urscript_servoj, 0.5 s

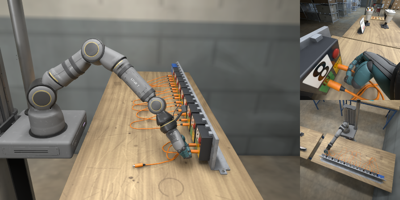R joints -16 47 -36 91 2 15 105, 625 -157 894, 63 17 -76, -3 -97 -24, 0, tips 13 30 90, 16 44 92, 6 37 56. Torso joints 540. Base. Camera 441 -879 1422, 4 92 -40, 100 -3 3
servoj([-0.2855, 0.8229, -0.6355, 1.5891, 0.0311, 0.2546, 1.8393])
rq_move(255)
set_thumb([0.013, 0.030, 0.090])
set_index([0.016, 0.044, 0.092])
set_middle([0.006, 0.037, 0.056])
set_torso([0.540])
set_base([0.000, 0.000, 0.0000])

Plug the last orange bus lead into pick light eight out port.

servoj([-0.2856, 0.8031, -0.6359, 1.6167, 0.0281, 0.2379, 1.8296])
rq_move(254)
set_thumb([0.015, 0.034, 0.089])
set_index([0.017, 0.040, 0.090])
set_middle([0.006, 0.038, 0.055])
set_base([0.000, 0.000, 0.0005])
